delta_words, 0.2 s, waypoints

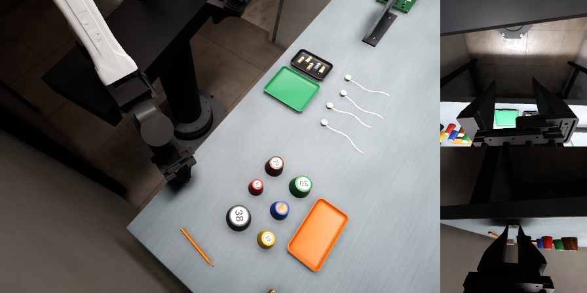R -106 598 182, 40 72 -57, 82 0 58, 21. L -8 504 644, 2 100 -3, 53 2 85, 75. Camera 611, -3 92 40, 100 3 0

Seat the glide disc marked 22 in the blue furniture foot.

R right 0 tipaway 0 close 4 L right 0
